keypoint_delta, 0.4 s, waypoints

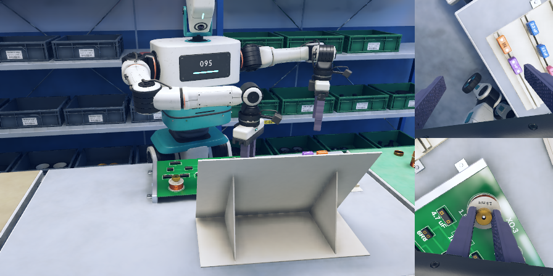R 127 537 973, 0 100 0, -53 0 -85, 26. L 424 465 1245, 0 100 0, -24 1 -97, 128. Base. Camera 1423, 0 40 92, 100 0 0

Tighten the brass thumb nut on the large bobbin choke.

R500500500496500464504500536 L500500500 B500500500
